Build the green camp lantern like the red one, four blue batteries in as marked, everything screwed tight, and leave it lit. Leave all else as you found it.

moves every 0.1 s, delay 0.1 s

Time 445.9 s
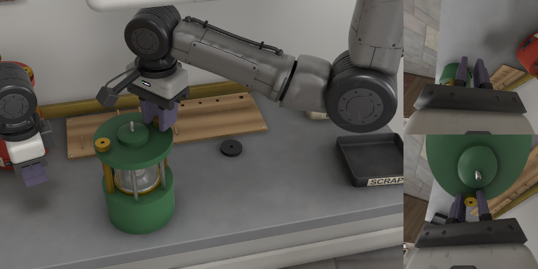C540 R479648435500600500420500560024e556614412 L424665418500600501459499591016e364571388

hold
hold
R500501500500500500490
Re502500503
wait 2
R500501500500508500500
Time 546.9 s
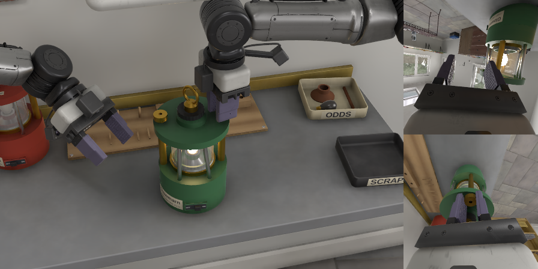C540 R507648441500600500543500410022e588602452 L459658428566560454557500582060e376584407

L506486505501495502478
L514470510502488504500
L524459518502479505500
L533459524502474505500
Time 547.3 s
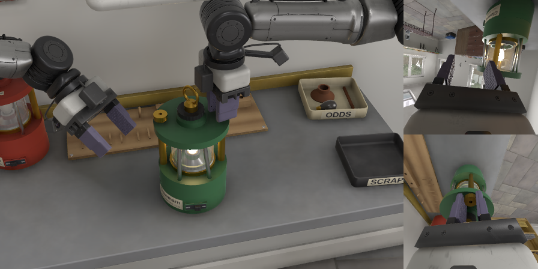C540 R507648441500600500543500410022e588602452 L463650431568564463547501588054e373581406

L539476521502476503500
L540496514501482501500
L532509505500491500500
L520512501500497500500
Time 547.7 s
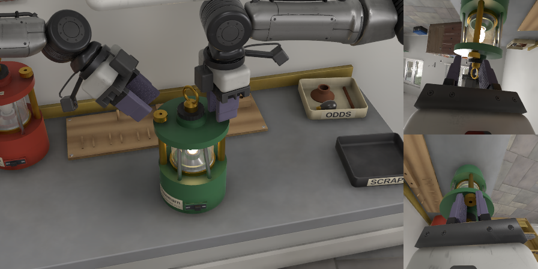C540 R507648441500600500543500410022e588602452 L478642439573567486519500598038e379587406

L509508499
L503503499
hold
hold
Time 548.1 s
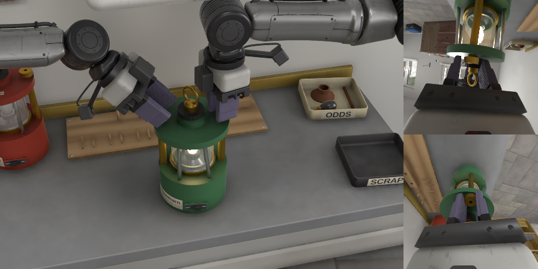C540 R507648441500600500543500410022e588602452 L482645438573567487518500598038e381589406

hold
hold
L500500500500500500483
hold
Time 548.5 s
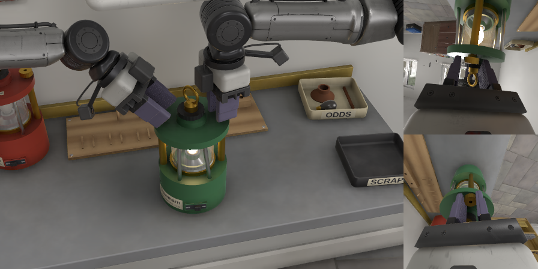C540 R507648441500600500543500410022e588602452 L482645438573567487518500598038e381589406

hold
hold
L501500499500498500500
L501500498500496499500
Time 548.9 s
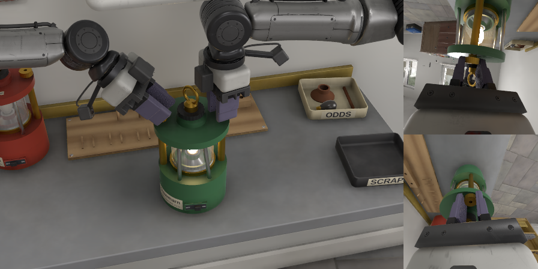C540 R507648441500600500543500410022e588602452 L482645438573567487518500598024e380589406

L501500495500495499500
L502500493500494500497
L503500490500492500500
L503500488499491500500
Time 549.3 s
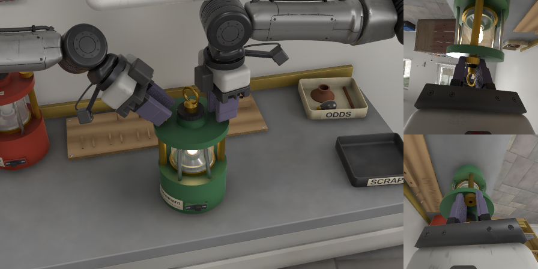C540 R507648441499600501544501410022e588602452 L482645437574567494509499600023e380589401

L504500487499491500500
L505501488499491499500
L506501488499491499500
L506501488499492499500
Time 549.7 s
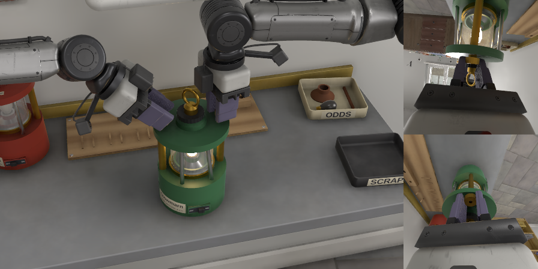C540 R506648441499600500544501410022e588602452 L482645434574567505495498600023e381590392

L506501488498492499500
L506501490498493499500
L506501491499495499500
L506501492499497500500
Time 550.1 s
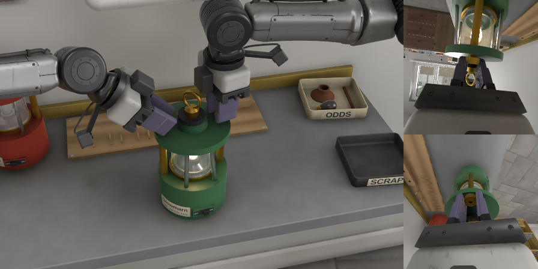C540 R506648440499600500545501411022e588602452 L483645431573567514483499598023e383591384

hold
L505501495498500499500
L504502495
hold
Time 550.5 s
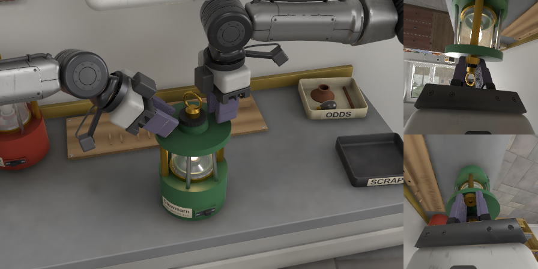C540 R506648440499600500545500411022e588602452 L484645431572567516480499598023e383592382

hold
L503501498499503500500
R502500503500503499512 L502501501499505500515
L501501501
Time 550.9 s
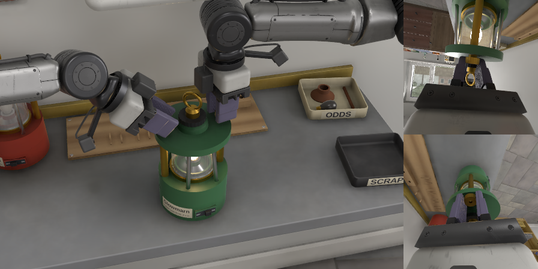C540 R506648440499600500544500410022e588602452 L484645431573567515481499598023e383591384

R502500503
hold
hold
hold
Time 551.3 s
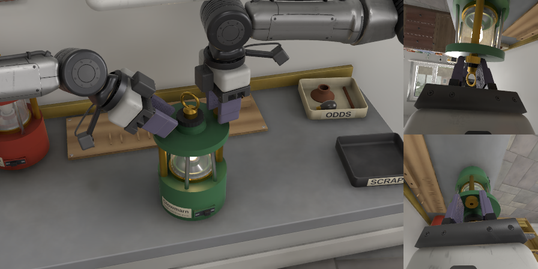C540 R507648441500600500542500409034e588602452 L484645431573567513483499599037e383591385

hold
hold
hold
hold
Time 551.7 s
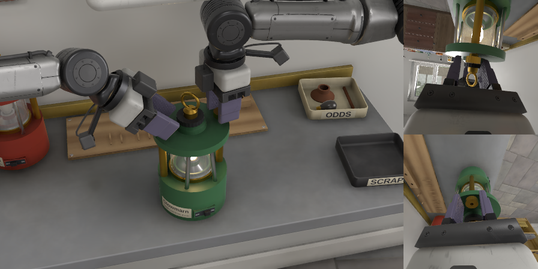C540 R507648441500600500542500409034e588602452 L484645431573567512484500599038e382591385

hold
hold
hold
hold
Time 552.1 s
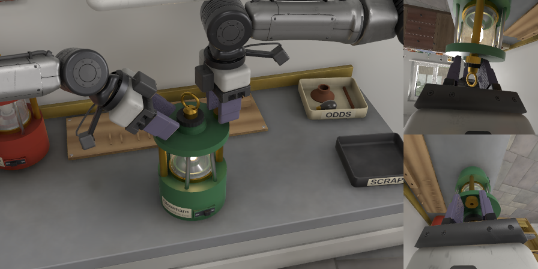C540 R507648441500600500542500409034e588602452 L484645431573567512484500599038e382591385

hold
hold
hold
hold
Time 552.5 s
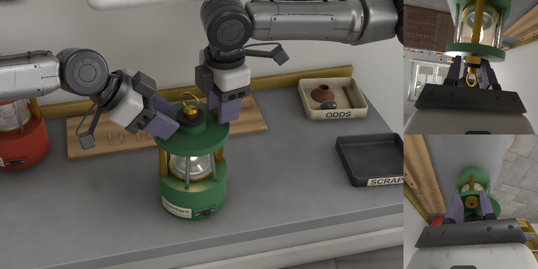C540 R507648441500600500542500409034e588602452 L484645431573567512484500599038e382591385

hold
hold
R500488500 L500486500
R503477499501502501496 L500473498503502501492
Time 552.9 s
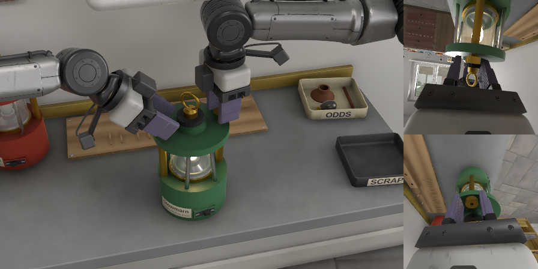C540 R507647441500600500542500409034e588602453 L484645431573567512484500599038e382591385

R518482497505511507500 L499474488515510506500
R534498493508521513500 L498485476527517512500
R539514486509527517500 L500499469533522515500
R532525483509529520500 L498511470534523517500
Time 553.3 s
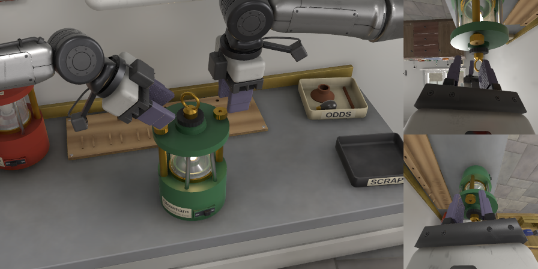C540 R516643439488599509522512403030e605597443 L483636424568571519503472596030e380588379

R521532481508529522500 L495517474533524519500
R513534477506528524500e529487452 L496519475532524520500
R503534474504527526500 L497519477531525521500
R493533473503525527500 L497520478529525523500
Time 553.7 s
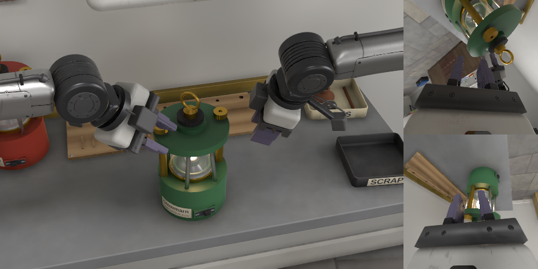C540 R524656431465589529475521406030e618592422 L482643413557576532545439565030e382587370

R478532473501524528500 L496521480528525524500
R467528477500522527500e472516446 L496523482527525525500
R463518490499516521500 L496525483526526526500
R466509505499509513500 L498527485525526527500
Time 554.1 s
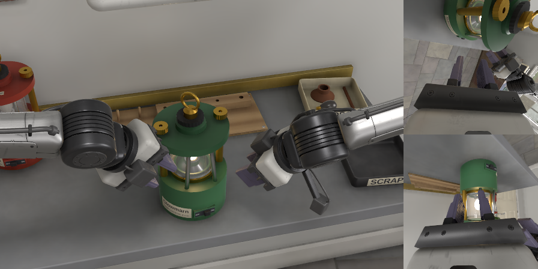C540 R514668421446571546440506420030e609597401 L480652405544578545582445515030e386589365

R475503514499504506500 L500531488524525528500
R483501512 L502533493522524528500
R493500507 L506527505517520524500
L510519519512514519500
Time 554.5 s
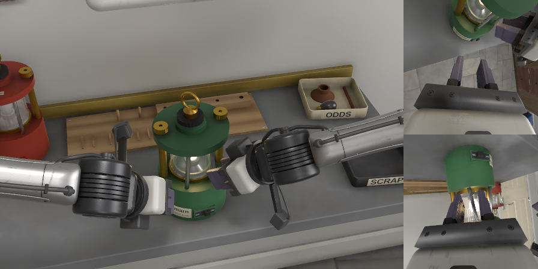C540 R504669425443567548435500424030e603601401 L480665400532575558594485468030e394595366

L510510523506508511500
L508504518e507509514
R499500500 L503501510500500500500
L501500504
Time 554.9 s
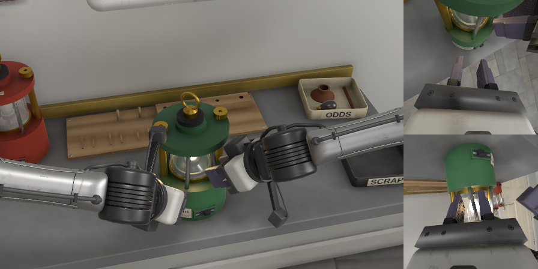C540 R504669425443567548435500424030e603601401 L484669408528574561591501458030e398600371

hold
hold
R500500500501500500488
R500500500501499500478
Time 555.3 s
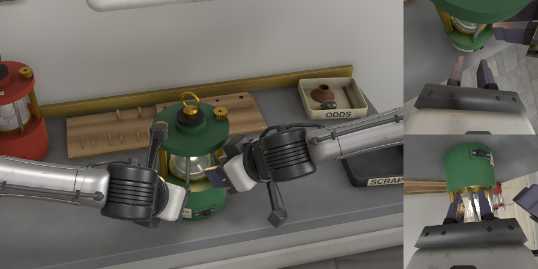C540 R504669425443567548435500424030e603601401 L484669409528574561591500459030e398600371

hold
hold
hold
hold
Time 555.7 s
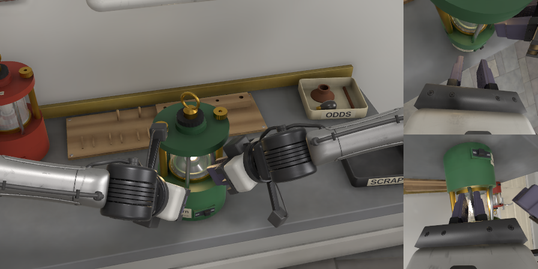C540 R504669425443567548436500423007e603601401 L484669409528574561591500459030e398600371

R500500500500500500497
hold
hold
hold
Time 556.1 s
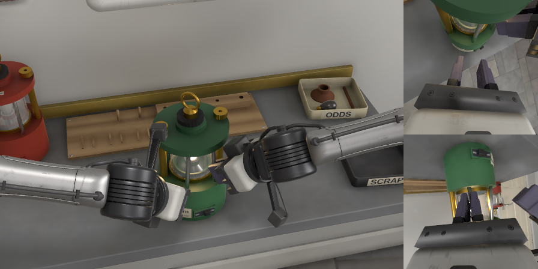C540 R504669425443567548436500423006e603601401 L484669409528574561591500459030e398600371

R501500500501500502500
R501500499503500504500
hold
hold
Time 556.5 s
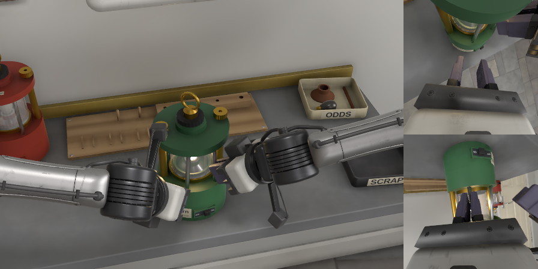C540 R505669425441563550436500423006e603600400 L484669409528574561591500459030e398600371

R500500500
hold
R500500500500500500518
hold
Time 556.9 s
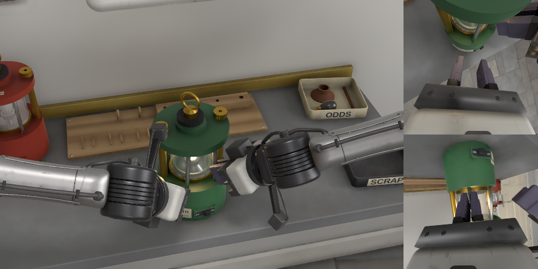C540 R505669425441563550436500423006e604600400 L484669409528574561591500459030e398600371

hold
hold
hold
hold
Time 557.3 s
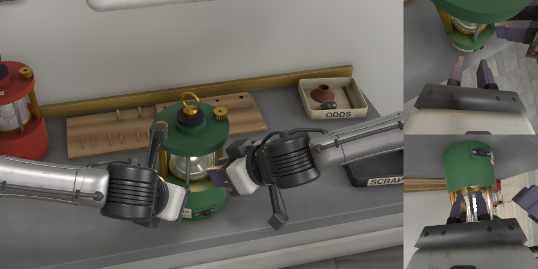C540 R505669425441563550436500423024e603600400 L484669409528574561591500459030e398600371

hold
hold
hold
R509500493
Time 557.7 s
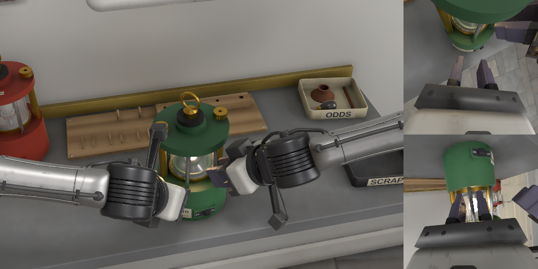C540 R505669425441563550436500423024e603600400 L484669409528574561591500459030e398600371

R518500487500498500526 L501500501500499500500
R529499489499490498500 L507500506500494500500
R534497499498480496500 L511500513500488500500
R534495514498472496500e537479562 L512500521500487500500
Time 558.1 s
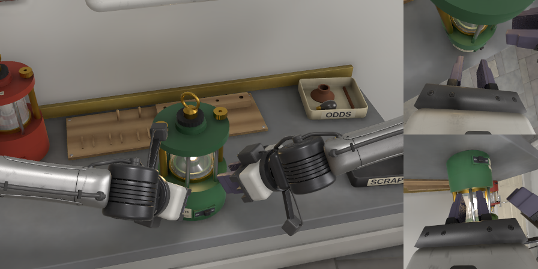C540 R513669421437565543444501417033e614595404 L486669410524574562593500464030e403602370

R529494522498468497500 L510500522500490500500
R523495524499472499500 L506500521500495500500
R519496518500480501500 L504500516500498500500
R511497508500490501500 L501500507
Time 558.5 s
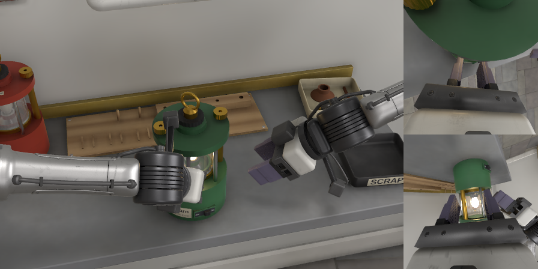C540 R525667429428568514481500402050e624586430 L490669419516574565597500476030e408605372

R504499502
R500500500
L500500500
hold
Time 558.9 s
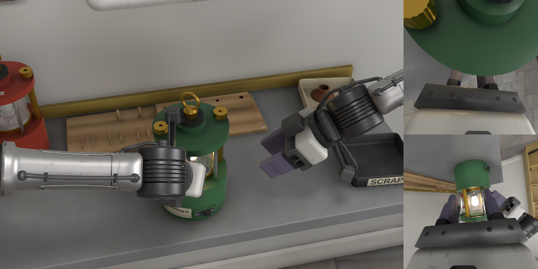C540 R527666430427567510486500401050e625585432 L490669420516574565597500476030e408605373

hold
L500500500500500500488
L501500500500499500478
hold
hold
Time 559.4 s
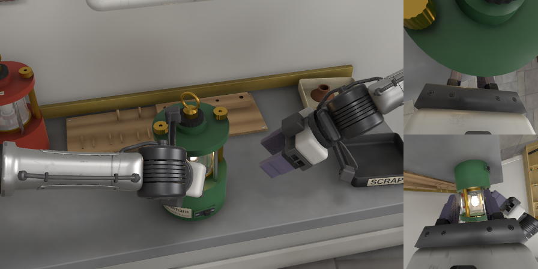C540 R527666431427567511486500401050e625585432 L490669420516574565597500477030e409605372

hold
hold
hold
L500500499
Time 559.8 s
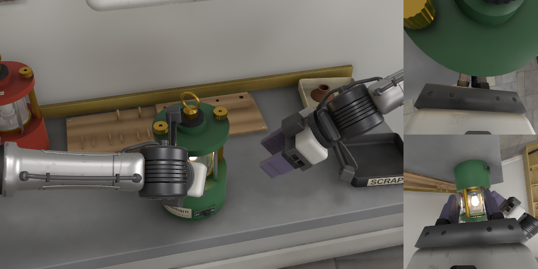C540 R527666431427567511486500401050e625585432 L490669420516574565597500477007e409605372

L500500498504500500500
L500500497507500499500
L500500497505500499500
hold
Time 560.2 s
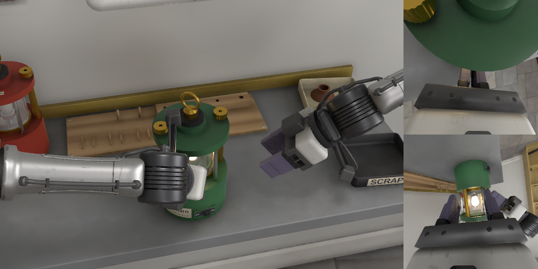C540 R527666431427567510486500401050e625585432 L490669420516570570597501477007e409605371

hold
L500500499500500500500
hold
hold
L500500500500500500517
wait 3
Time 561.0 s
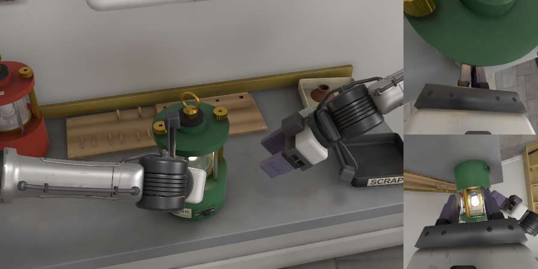C540 R527666431427567511486500401050e625585432 L490669420516569570597501477007e409605371

hold
hold
L500500500
hold
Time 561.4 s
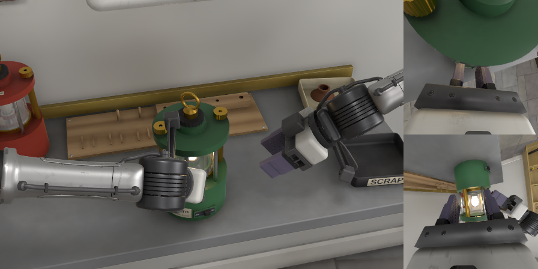C540 R527666431427567511486500401050e625585432 L490669420516569570597501477024e409605371

hold
hold
hold
hold
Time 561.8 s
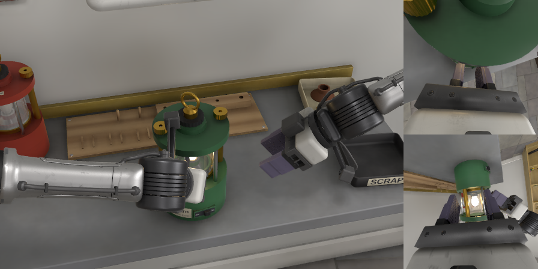C540 R527666431427567511486500401050e625585432 L490669420516569570597501477024e409605371

L498500490
L493500479500502500536
L484499472500509499500
L474497474501517498500
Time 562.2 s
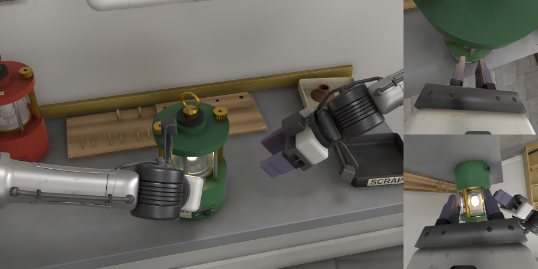C540 R527666430427567510486500401050e625585432 L487669412520569569596500472028e405602368

L463495482503525498500
L458493491506529497500
L462494496506524497500
L472496497504516497500
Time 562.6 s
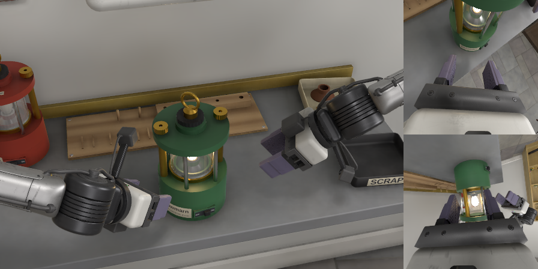C540 R527666431427567511486500401050e625585432 L471667407546564562580500440060e383590373

L487498497502508498500
L495499500
hold
hold
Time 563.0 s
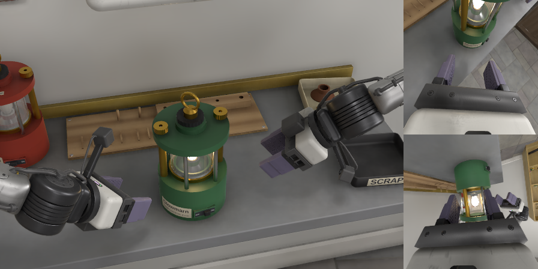C540 R527666431427567511486500401050e625585432 L467666407552562559575500434060e379586374

hold
hold
hold
hold
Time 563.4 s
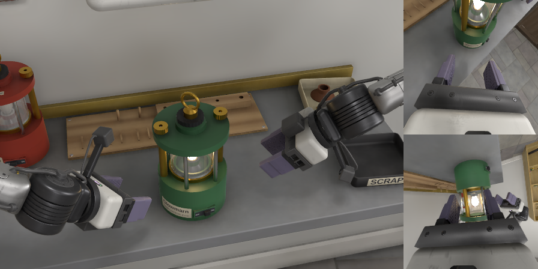C540 R527666431427567511486500401050e625585432 L467666407552562559575500434060e379586374

hold
hold
hold
hold
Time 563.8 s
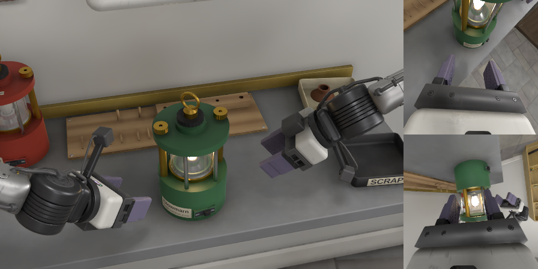C540 R527666431427567511486500401050e625585432 L467666407552562559575500434060e379586374

done
